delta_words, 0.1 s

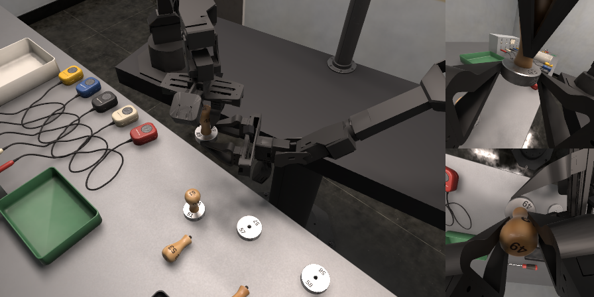R -40 544 526, 0 100 -1, 97 0 -25, 25. L -33 583 526, -98 1 21, 21 1 98, 49. Camera 756, 0 76 65, 100 1 0

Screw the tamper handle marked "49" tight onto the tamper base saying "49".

R left 1 cw 25 close 10 L right 0 tipaway 0 close 10
